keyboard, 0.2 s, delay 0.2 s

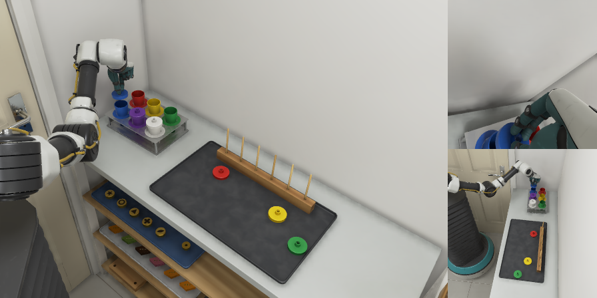R -313 806 1162, 0 100 0, -11 0 99, 5, tips 14 35 124, 24 55 126, 5 56 125, -10 43 56, -22 41 51. Base. Camera 1815, 3 67 74, 100 -5 0

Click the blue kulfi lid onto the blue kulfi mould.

> a1 f17 s1 i2 j1 x5
